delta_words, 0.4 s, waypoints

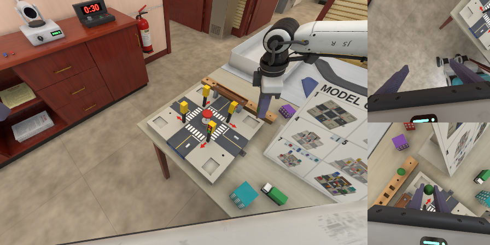R 283 415 367, 21 98 -4, -25 1 -97, 28. L -366 182 152, 0 100 0, 99 0 13, 128. Base. Camera 1346, 0 80 60, 100 0 0

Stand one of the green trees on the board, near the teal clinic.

R left 106 down 30 near 101 tipaway 0 close 28 L right 0 tipaway 0 B500500500
